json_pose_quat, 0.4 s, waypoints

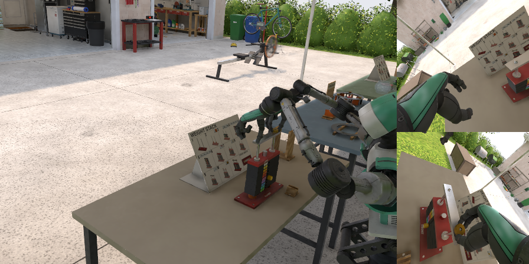R 532 -112 316, 1 0 -100, 83 56 0, 20, tips 15 29 124, 24 66 125, 6 64 125, -10 41 57, -21 40 52. L 560 217 382, 0 0 -100, -98 18 -1, 48, tips 15 -15 124, 24 -78 126, 6 -78 125, -10 -41 66, -21 -39 60. Base. Camera 230 1488 907, 37 -85 -37, -91 -41 5
{"right": {"position": [0.532, -0.112, 0.316], "rotation": [0.003, 0.468, 0.884, 0.000], "gripper": 0.020, "thumb": [0.015, 0.029, 0.124], "index": [0.024, 0.066, 0.125], "middle": [0.006, 0.064, 0.125], "ring": [-0.010, 0.041, 0.057], "little": [-0.021, 0.040, 0.052]}, "left": {"position": [0.560, 0.217, 0.382], "rotation": [0.000, -0.638, 0.770, -0.003], "gripper": 0.048, "thumb": [0.015, -0.015, 0.124], "index": [0.024, -0.078, 0.126], "middle": [0.006, -0.078, 0.125], "ring": [-0.010, -0.041, 0.066], "little": [-0.021, -0.039, 0.060]}, "base": [0.000, 0.000, 0.000]}

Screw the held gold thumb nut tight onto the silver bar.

{"right": {"position": [0.532, -0.110, 0.317], "rotation": [0.005, 0.586, 0.810, 0.002], "gripper": 0.005, "thumb": [0.019, 0.061, 0.110], "index": [0.021, 0.048, 0.119], "middle": [0.006, 0.051, 0.119], "ring": [-0.010, 0.044, 0.055], "little": [-0.021, 0.041, 0.051]}, "left": {"position": [0.560, 0.218, 0.381], "thumb": [0.015, -0.015, 0.125]}}
